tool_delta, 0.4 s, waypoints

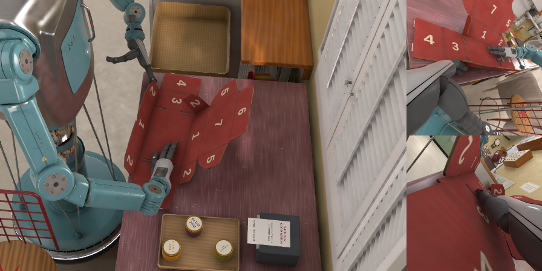R -17 1499 923, 21 93 31, 16 -35 92, 30, tips 56 103 74, 26 144 97, 5 152 102. L -161 1390 1222, -52 25 -82, -79 -50 35, 96, tips 15 36 106, 21 -130 107, 4 -131 108. Base. Camera 2224, 5 81 59, 100 -6 0

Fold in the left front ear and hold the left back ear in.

R504491513508498498501t498496507i504492508m500499502 L539466502500499501500i500499500m500500499
